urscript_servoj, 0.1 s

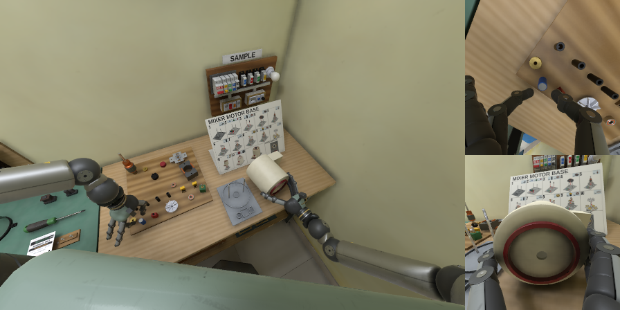R joints 24 50 -90 87 46 18 144, 517 -154 891, 76 64 -3, 64 -76 0, 126, tips 0 -81 142, 23 74 146, 0 77 144, -23 74 146. L joints 92 85 -128 123 -61 -18 -81, 301 420 895, -2 1 -100, 91 -41 -2, 28, tips 0 23 145, 23 -103 129, 0 -22 146, -23 -101 131. Torso joints 851. Base. Head 7 51. Camera 129 10 1572, 62 7 -78, 11 -99 0
servoj([0.4125, 0.8678, -1.5686, 1.5127, 0.8069, 0.3189, 2.5119]) # right
rq_move(0) # right
set_thumb([0.000, -0.081, 0.142]) # right
set_index([0.023, 0.074, 0.146]) # right
set_middle([0.000, 0.077, 0.144]) # right
set_ring([-0.023, 0.074, 0.146]) # right
servoj([1.6126, 1.4859, -2.2294, 2.1473, -1.0565, -0.3130, -1.4167]) # left
rq_move(199) # left
set_thumb([0.000, 0.023, 0.145]) # left
set_index([0.023, -0.103, 0.129]) # left
set_middle([0.000, -0.022, 0.146]) # left
set_ring([-0.023, -0.101, 0.131]) # left
set_torso([0.851])
set_base([0.000, 0.000, 0.0000])
set_head([0.1151, 0.8897])

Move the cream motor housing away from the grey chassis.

servoj([0.4215, 0.8790, -1.5720, 1.5295, 0.7925, 0.3035, 2.5060]) # right
set_thumb([0.000, -0.045, 0.152]) # right
set_index([0.023, 0.054, 0.152]) # right
set_middle([0.000, 0.061, 0.150]) # right
set_ring([-0.023, 0.053, 0.152]) # right
set_thumb([0.000, 0.024, 0.144]) # left
set_ring([-0.023, -0.103, 0.129]) # left
set_base([0.000, 0.000, 0.0002])
